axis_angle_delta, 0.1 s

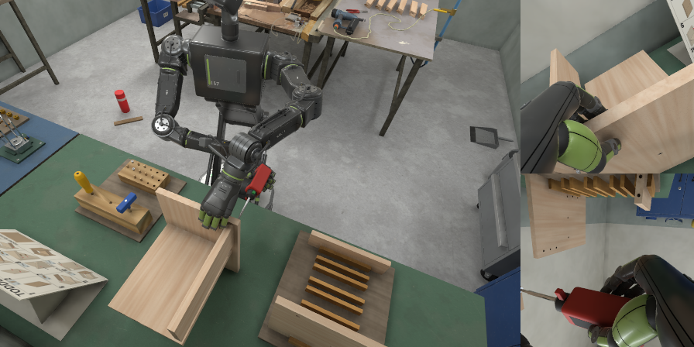R 517 215 1041, 74 17 65, 23 85 -48, 37, tips 16 18 125, 21 70 125, 4 70 125, -12 69 122, -28 68 109. L 700 113 1085, 4 -19 -98, -97 22 -8, 11, tips 16 -34 123, 20 -60 125, 5 -60 125, -12 -61 122, -27 -61 110. Base. Camera 1086 289 1778, -63 -8 -77, -19 98 6

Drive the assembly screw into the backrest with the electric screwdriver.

right position: -0.5 0.2 0.1; rotation: 0.00 0.32 -0.95 0.1; gripper: 2.2; thumb: -0.2 1.8 -0.4; index: 0.0 -1.0 -0.2; middle: 0.0 -0.5 -0.1; ring: 0.0 -0.2 -0.1; little: 0.0 -0.1 0.0
left position: -0.4 0.3 -1.2; rotation: 0.49 0.87 0.08 1.7; gripper: 0.0; thumb: 0.6 -4.5 -2.9; index: 0.0 2.8 -1.3; middle: 0.0 1.5 -0.7; ring: 0.1 0.6 -0.2; little: 0.0 0.4 -0.1
base: 0.0 0.0 0.0
